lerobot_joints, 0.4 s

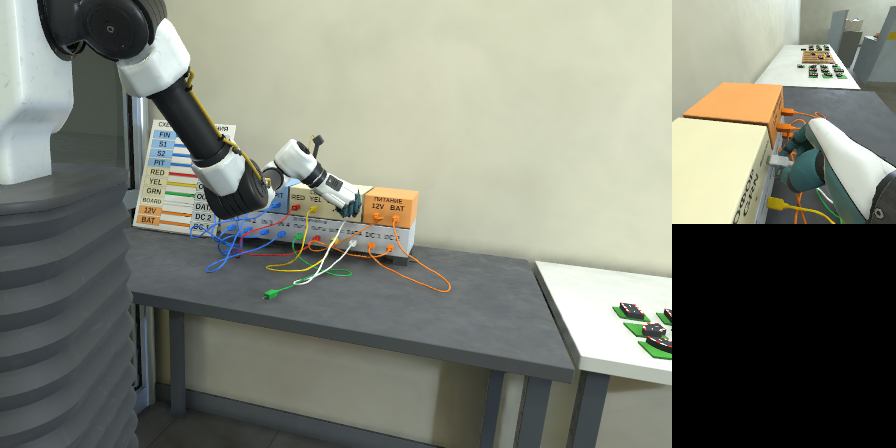R joints 26 25 66 -26 -76 126, 524 -579 142, 54 -28 -79, -47 -88 -1, 1, tips 12 36 124, 16 60 125, 7 45 63, -10 42 56, -22 42 51. Torso joints 417. Base. Camera -702 -421 395, 97 -10 -23, -9 -99 6
{"j1.pos": 26.3, "j2.pos": 24.7, "j3.pos": 65.7, "j4.pos": -25.9, "j5.pos": -76.2, "j6.pos": 126.0, "grip.pos": 1, "thumb_x.pos": 12.3, "thumb_y.pos": 36.2, "thumb_z.pos": 123.6, "index_x.pos": 15.5, "index_y.pos": 60.2, "index_z.pos": 125.3, "middle_x.pos": 6.9, "middle_y.pos": 44.7, "middle_z.pos": 62.9, "ring_x.pos": -9.6, "ring_y.pos": 42.1, "ring_z.pos": 56.2, "little_x.pos": -21.7, "little_y.pos": 41.6, "little_z.pos": 51.0, "t1.pos": 416.6, "forward.pos": 0.0, "left.pos": 0.0, "turn_left.pos": 0.0}

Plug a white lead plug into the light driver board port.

{"j1.pos": 29.7, "j2.pos": 23.4, "j3.pos": 60.9, "j4.pos": -28.6, "j5.pos": -76.2, "j6.pos": 128.0, "grip.pos": 0, "thumb_x.pos": 21.9, "thumb_y.pos": 65.3, "thumb_z.pos": 109.5, "index_x.pos": 21.5, "index_y.pos": 30.3, "index_z.pos": 110.3, "middle_x.pos": 6.9, "middle_y.pos": 44.7, "middle_z.pos": 62.8, "ring_x.pos": -10.6, "ring_y.pos": 43.1, "ring_z.pos": 55.2, "little_x.pos": -21.3, "little_y.pos": 41.6, "little_z.pos": 51.0, "t1.pos": 416.5, "forward.pos": 0.1, "left.pos": 0.0, "turn_left.pos": 0.0}
